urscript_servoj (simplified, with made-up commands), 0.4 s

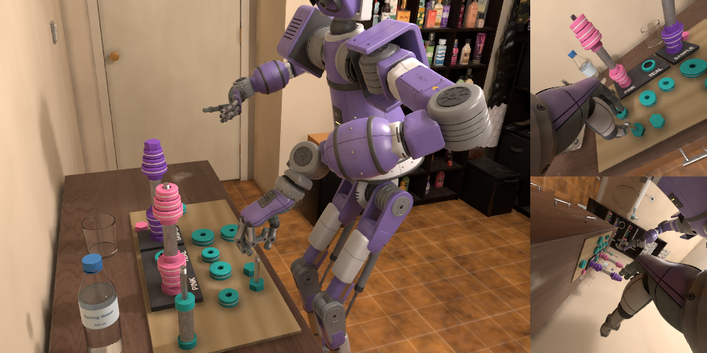R joints -42 56 37 107 -21 59 -14, 329 -352 204, 94 30 -15, -30 95 0, 96, tips 15 -12 123, 21 106 124, 4 106 125, -13 107 122. L joints 81 88 -93 126 35 -44 64, 395 337 120, 0 0 -100, -100 -1 0, 28, tips 15 -26 124, 24 -68 125, 6 -69 125, -10 -40 66. Torso joints 487. Base. Camera 666 1133 677, -30 -85 -42, -95 32 3
right: servoj([-0.7319, 0.9766, 0.6465, 1.8715, -0.3597, 1.0306, -0.2525])
right: rq_move(0)
right: set_thumb([0.015, -0.012, 0.123])
right: set_index([0.021, 0.106, 0.124])
right: set_middle([0.004, 0.106, 0.125])
right: set_ring([-0.013, 0.107, 0.122])
left: servoj([1.4170, 1.5343, -1.6184, 2.1925, 0.6022, -0.7657, 1.1175])
left: rq_move(181)
left: set_thumb([0.015, -0.026, 0.124])
left: set_index([0.024, -0.068, 0.125])
left: set_middle([0.006, -0.069, 0.125])
left: set_ring([-0.010, -0.040, 0.066])
set_torso([0.487])
set_base([0.000, 0.000, 0.0000])

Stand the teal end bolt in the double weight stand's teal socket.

left: servoj([1.4119, 1.5265, -1.6204, 2.1820, 0.5946, -0.7603, 1.1226])
left: set_thumb([0.015, -0.025, 0.124])
left: set_index([0.024, -0.068, 0.126])
